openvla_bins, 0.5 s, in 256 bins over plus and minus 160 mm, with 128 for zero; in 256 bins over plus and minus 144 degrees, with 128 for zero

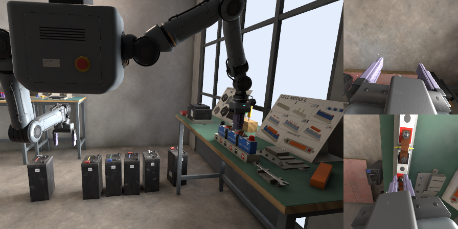R 321 59 999, -4 98 18, 89 -5 45, 16. L -643 173 1242, -4 98 19, 100 2 7, 94. Base. Camera 1175, 3 -98 -19

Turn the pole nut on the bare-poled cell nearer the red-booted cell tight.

125 129 123 130 73 117 43 128 128 128 128 128 128 255 128 128 128
